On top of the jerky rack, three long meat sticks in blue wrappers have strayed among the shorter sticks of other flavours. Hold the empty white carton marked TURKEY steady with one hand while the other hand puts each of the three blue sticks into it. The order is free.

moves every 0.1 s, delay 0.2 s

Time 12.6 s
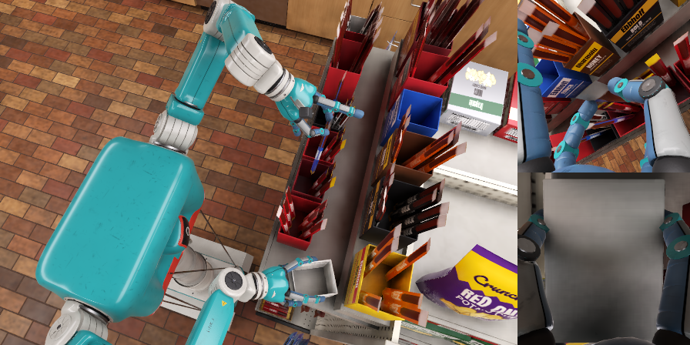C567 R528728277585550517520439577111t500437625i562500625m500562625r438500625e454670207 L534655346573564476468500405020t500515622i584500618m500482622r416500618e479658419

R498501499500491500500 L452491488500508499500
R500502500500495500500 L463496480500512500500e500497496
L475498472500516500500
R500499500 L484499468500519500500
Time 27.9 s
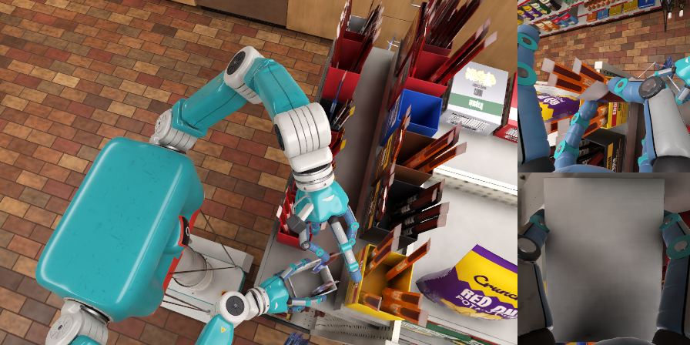C567 R527729276581550532507439579111t500437625i562500625m500561625r438500625e452673201 L531649279528564429407500464020t500515622i576500622m500482622r419500620e496654375

Rt501508501i482501502m505482502 L501530499e507507516
Rt501507502i482501502m505482502 L501541498499500499500e508509518
Rt501507502i482501502m505482502 L501545496
Rt501507502i482501502m505482502 L501543495
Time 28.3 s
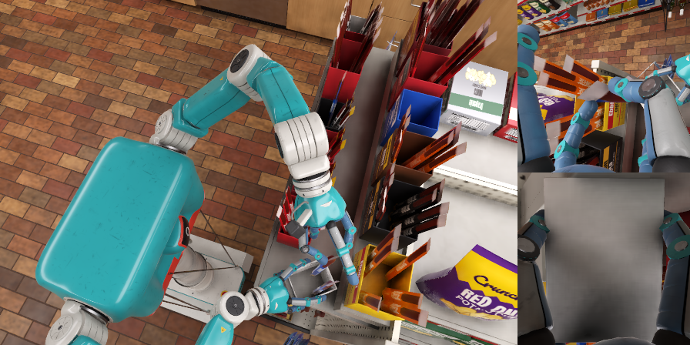C567 R527729276581550532507439579110t500437625i562500625m500561625r438500625e452673201 L532659278528564428407500464020t500515622i576500622m500482622r419500620e499657381

Rt501508502i482501502m505482502 L503537494
Rt501508501i482501502m505482502 L504528492
Rt501508501i482501502m505482502 L503519492
Rt501508501i482501502m505482502 L502514495
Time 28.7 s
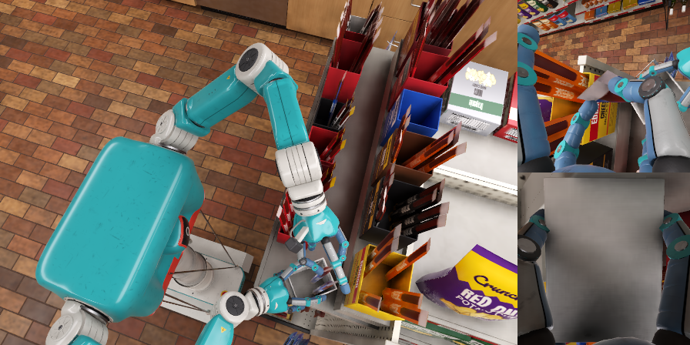C567 R527729276581550532507439579111t500437625i562500625m500561625r438500625e452673201 L533678276528563428407500464020t500515622i576500622m500482622r419500620e503662383

Rt501507502i482501502m505482502 L500508498t500489495m500517492r498500499
Rt501507502i482501502m505482502 L499503500t500501500m500501500r499500500
Rt501507502i482501502m505482502 Lt500501500m500499500
Rt501508502i482501502m505482502 Lt500502499m500497499
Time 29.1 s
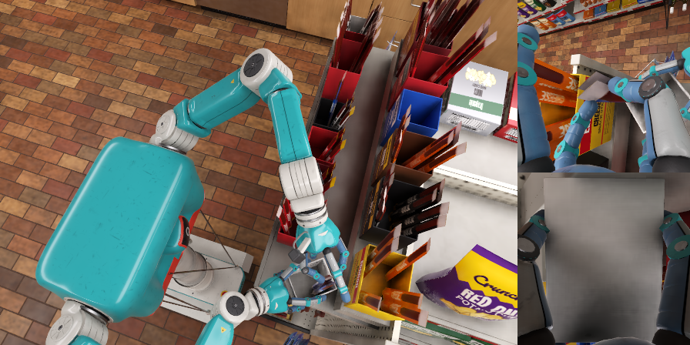C567 R527729276581550532507439579111t500437625i562500625m500561625r438500625e452673201 L534684273528564428407500464021t500516623i576500622m500482623r419500620e504663382

Rt501508501i482501502m505482502 Lt500503499m500497499r501500500
Rt501508501m505482502 Lt500509500i506500497m500492500r496500497
Rt501508501m505482502 Lt500509501i511500494r490500493
Rt501507502i482501502m505482502 Li512500493r489500492
